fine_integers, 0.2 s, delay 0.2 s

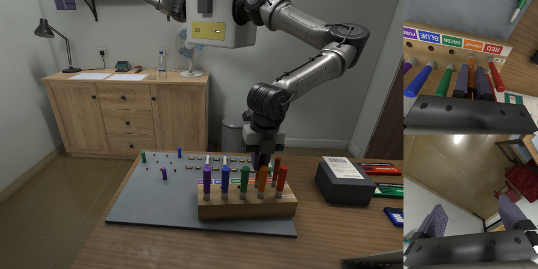R 565 -312 1305, 0 0 -100, 0 100 0, 94. L 446 540 927, 0 -1 -100, -74 67 0, 13. Camera 911 791 1279, -62 -63 -47, -71 70 0
56528,-31238,130534,-13,31409,-5,9400,44644,53952,92741,12715,-28666,49,1347

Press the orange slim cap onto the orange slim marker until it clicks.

56530,-31259,130541,-17,31409,-5,9400,44203,53631,90654,12721,-28672,35,818
